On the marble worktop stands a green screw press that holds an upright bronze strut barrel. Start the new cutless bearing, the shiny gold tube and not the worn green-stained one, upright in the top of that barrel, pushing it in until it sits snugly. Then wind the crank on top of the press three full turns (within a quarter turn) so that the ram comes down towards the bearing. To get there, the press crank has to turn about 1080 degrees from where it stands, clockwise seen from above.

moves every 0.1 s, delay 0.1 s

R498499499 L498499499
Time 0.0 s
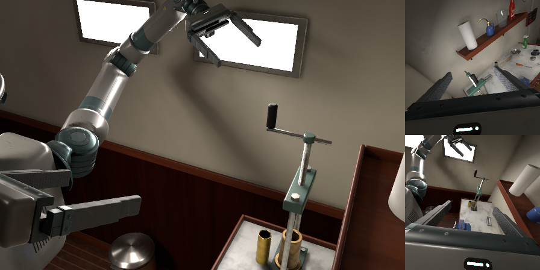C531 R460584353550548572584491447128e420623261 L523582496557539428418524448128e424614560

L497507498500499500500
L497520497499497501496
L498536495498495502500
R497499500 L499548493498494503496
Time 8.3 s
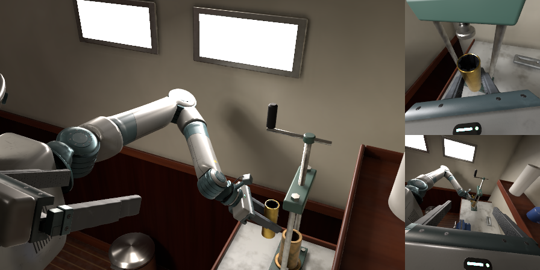C531 R460584354550549572584492447128e420623261 L557713467578562502502501400044e475645542

hold
hold
L509498500499500500500
L519498501
L529498502496500500500
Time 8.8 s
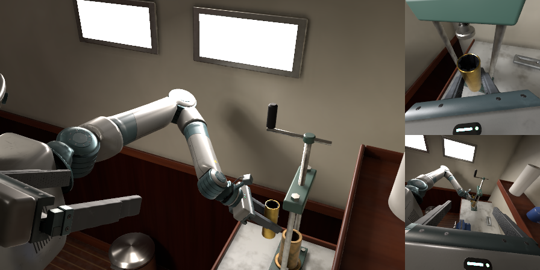C531 R460584354550549572584492447128e420623261 L558713467578562501501500400044e476645541

L533498501494500500500
L534498501492500500500
L531497501491500500500
L524497501491500499500
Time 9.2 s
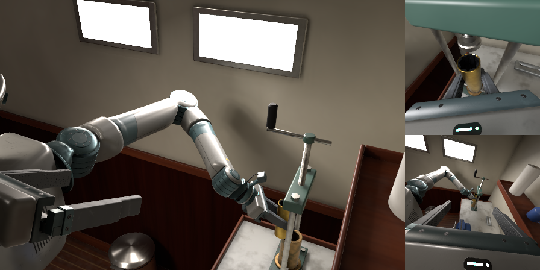C531 R461584354550549572584492447128e420623261 L569714467578563498502494400044e477645540

L516497500493500499500
L508499500
L502500499498500500500
L499502499
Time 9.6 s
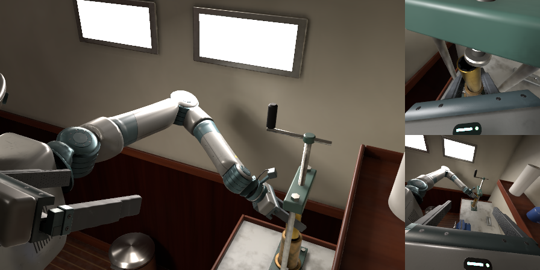C531 R460584354550549572584492447128e420623261 L577714468578562492502485401044e478646540

L498503500
L498502502
L498501503
L498500504502500500500
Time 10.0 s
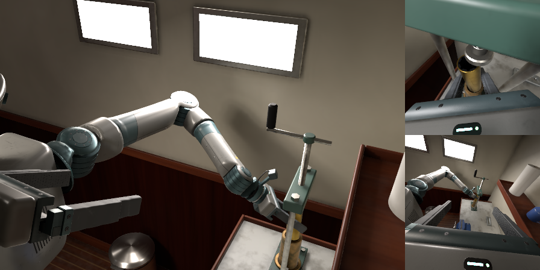C531 R460584354550549572584492447128e420623261 L577715468578562492502485401044e478646540

L498500503504500500500
L498499501508500500500
L498499499511500500500
L498499497512500500500
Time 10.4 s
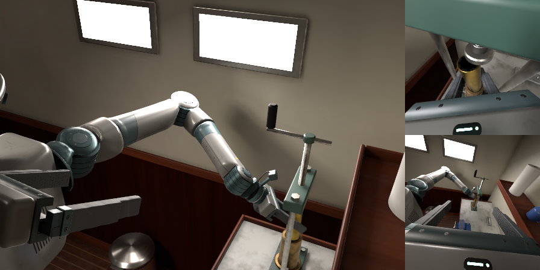C531 R460584353550549572584492447128e420623261 L577716468578562494501488401044e478646539

L498500496510500499500
R497499500 L498503497
L498507498
L499512499
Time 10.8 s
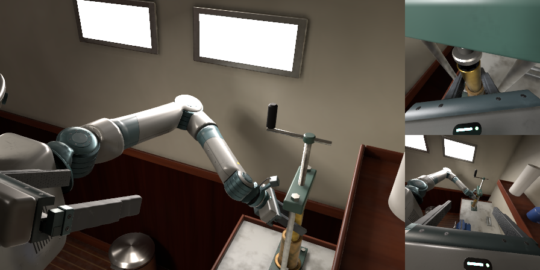C531 R460584354550549572584492447128e420623261 L577716467578562501501500400044e482648536

R499500499 L499516500
L499517500501500501500
L499518500
L499518501
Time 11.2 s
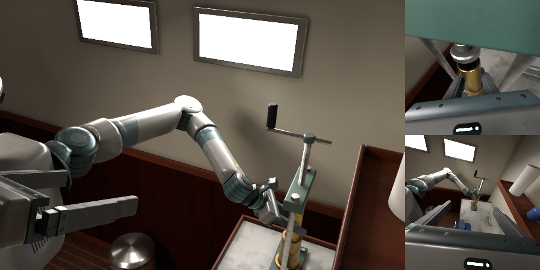C531 R459584353550548572584491447128e420623261 L577717467579561501501500400044e482649536

hold
hold
hold
L498504500
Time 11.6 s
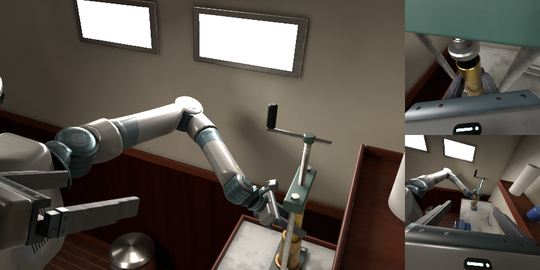C531 R460584353550548572584492447128e420623261 L577718467579561501501500400044e482649535

L497497500
L497496500
hold
hold
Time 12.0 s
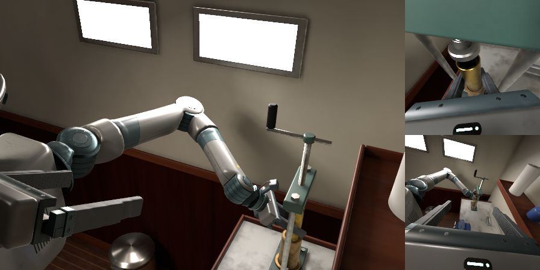C531 R461584354550549572584492447128e420623261 L577718467578562501501500400044e482649536

hold
L498495499
hold
L498497499500500500526
